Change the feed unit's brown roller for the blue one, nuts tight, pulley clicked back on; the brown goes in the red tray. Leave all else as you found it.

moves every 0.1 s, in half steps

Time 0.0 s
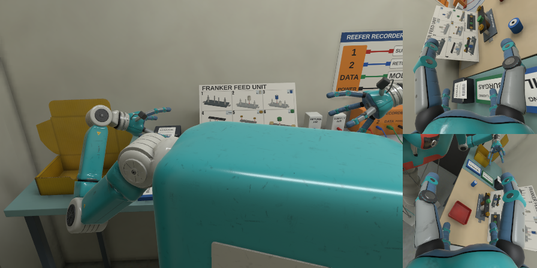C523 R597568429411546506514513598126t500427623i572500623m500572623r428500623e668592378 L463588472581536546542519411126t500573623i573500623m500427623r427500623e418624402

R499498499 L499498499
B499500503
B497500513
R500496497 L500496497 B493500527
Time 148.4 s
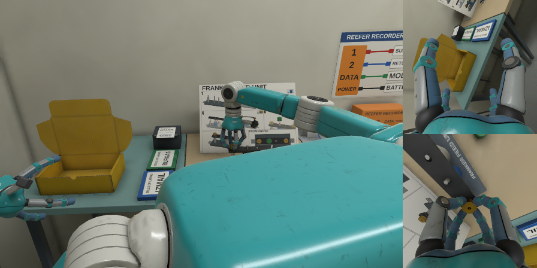C523 R528615484500600499400500492020t500482623i516500623m500516623r483500622e580565435 L410588382538536585586519453126t500573623i573500623m500427623r427500623e415624299

R503496500500604500500t500507496i490500495m500488494r511500495
R501496499500568500500t500503499i496500499m500496499r504500499
R501496499500528500500t500499500i501500500m500501500r499500500
Rt500498500i502500500m500502500r498500500
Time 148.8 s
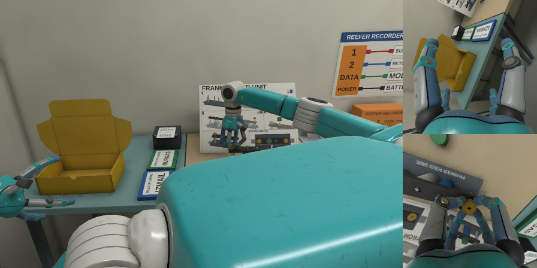C523 R528615484500600499409500542022t500481623i517500623m500517623r482500623e580567435 L410588382538536585586519453126t500573623i573500623m500427623r427500623e415624299

Rt500497500i503500500m500503500r497500500
Rt500496500i504500500m500504500r496500500
Rt500497500
Ri504500500m500504500r497500500
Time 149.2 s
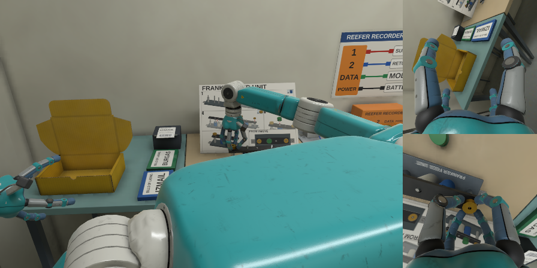C523 R528615484500600499410501543028t500478623i520500623m500520623r479500623e580567435 L410588382538536585586519453126t500573623i573500623m500427623r427500623e415624299

R501498499500492500500t500499500m500504500
R501498499500454500500m500503500
R500498500500412500500r499500500
R499496499500394500500t500499500i501500500
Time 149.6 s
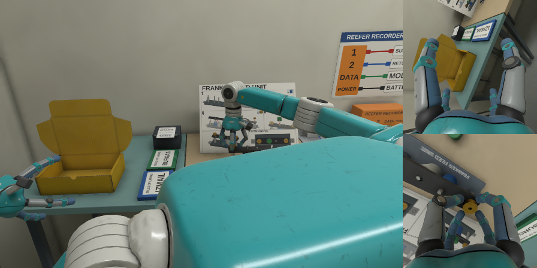C523 R528615484500600499401500510034t500477623i523500623m500524623r477500623e579566435 L410588382538536585586519453126t500573623i573500623m500427623r427500623e415624299

R500496497500390500500
R501496499501388501500
R501498499500388500500
R501498499500390500500
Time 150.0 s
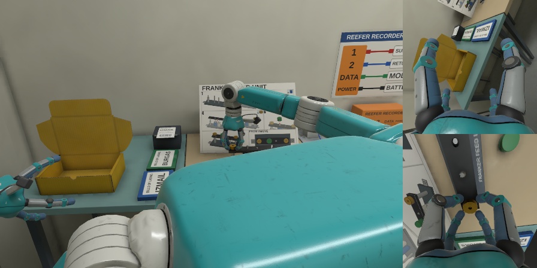C523 R528615484500600499425500433035t500476623i524500623m500524623r476500623e580566435 L410588382538536585586519453126t500573623i573500623m500427623r427500623e415624299

R499496499500390500500
R500496500500388500500
R501496499500388500500
R501496499500388500500
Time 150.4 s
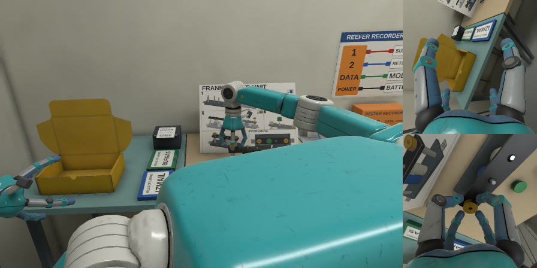C523 R528615484500600499499499400035t500476623i524500623m500524623r476500623e580565435 L410588382538536585586519453126t500573623i573500623m500427623r427500623e415624299

R501496499500390500500
R500498500501390501500
R500498500501388501500
R501498499500388500500
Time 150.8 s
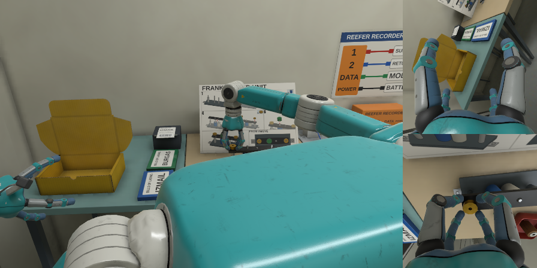C523 R528615485500600499573500432035t500476623i524500623m500524623r476500623e580564435 L410588382538536585586519453126t500573623i573500623m500427623r427500623e415624299

R500496497500388500500
R500496497500390500500
R501496499501390499500
R501496499501388499500
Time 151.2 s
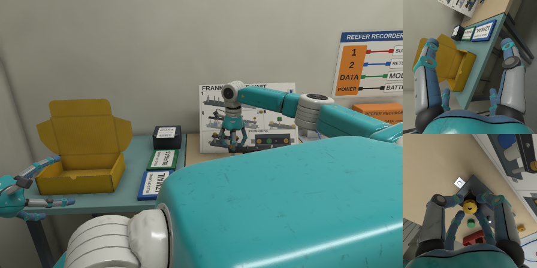C523 R528615484500600500600500508035t500476623i524500623m500524623r476500623e580564435 L410588382538536585586519453126t500573623i573500623m500427623r427500623e415624299

R500498500500388500500
R500498500500390500500
R500498497500390500500
R500496497500388500500
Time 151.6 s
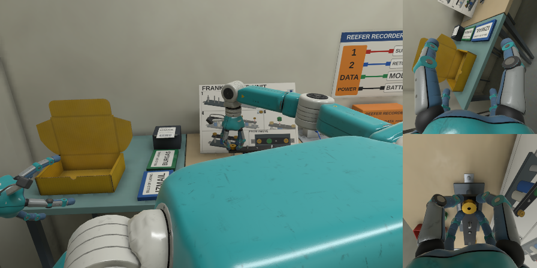C523 R528615484500600500561500579035t500476623i524500623m500524623r476500623e581564435 L410588382538536585586519453126t500573623i573500623m500427623r427500623e415624299

R501496499499388499500
R501496499499388499500
R500498497500388500500t500503500i496500500m500496500r504500500
R500498500500390500500t500510500i495500500m500495500r505500500
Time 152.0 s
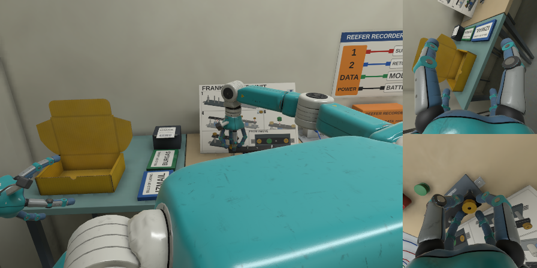C523 R528615484500600499492501600035t500476623i524500623m500524623r476500623e580563435 L410588382538536585586519453126t500573623i573500623m500427623r427500623e415624299

R500498500500398500500t500505500m500495500r505500500
R499496499500436500500t500505500i495500500m500495500r505500500
R501496499500488500500t500499500i495500500m500495500r503500500
R503496500500546500500t500501500i497500500m500497500r502500500
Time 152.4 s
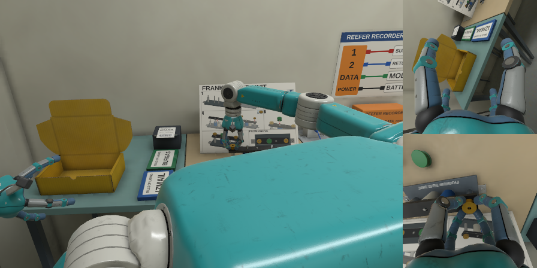C523 R528615484500600499440501580024t500481624i518500623m500518624r481500624e580563435 L410588382538536585586519453126t500573623i573500623m500427623r427500623e415624299

R500498500501588501500t500506498i495500498m500493497r507500497e500506503
R501498499501606501500t500510496i489500494m500488494r513500494
R501498499500610500500m500490494r512500494
R500496497500612500500
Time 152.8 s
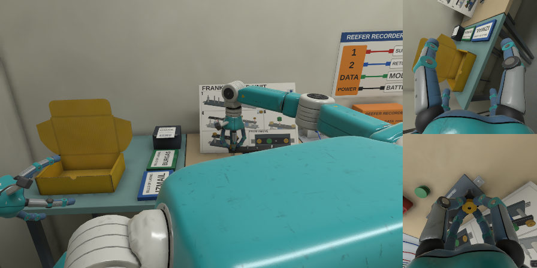C523 R528615484500600499508501600020t500482623i517500623m500516623r483500623e580564435 L410588382538536585586519453126t500573623i573500623m500427623r427500623e415624299

R500496497500612500500r510500495
R499496499500610500500
R499496499500610500500t500508496r511500495
R499496499501610501500
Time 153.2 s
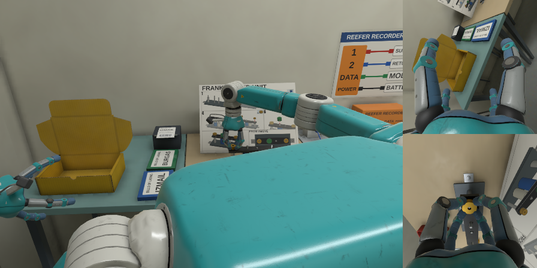C523 R528615484501600499579500561020t500483623i517500622m500516622r483500623e580564435 L410588382538536585586519453126t500573623i573500623m500427623r427500623e415624299

R499496499501610501500t500509495i489500494m500488494r513500493
R499496499501610501500t500510495i487500493m500486493r515500492
R499496499501612501500t500511495e501506501
R499496499501612501500m500485493
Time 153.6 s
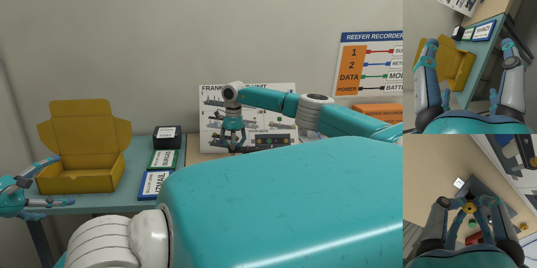C523 R528615484500600499599500483020t500483623i516500622m500516622r483500622e581564435 L410588382538536585586519453126t500573623i573500623m500427623r427500623e415624299

R499496499500610500500
R499496499500610500500
R499496499500610500500
R500496500501610501500
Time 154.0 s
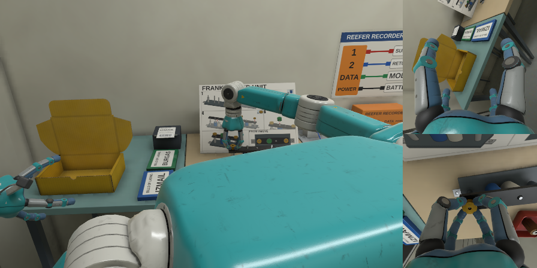C523 R528615484500600499554499416020t500483623i517500622m500516622r483500622e580565435 L410588382538536585586519453126t500573623i573500623m500427623r427500623e415624299

R499496501501610501500
R500496500500612500500
R500496500500612500500
R500496500501610499500e496508499
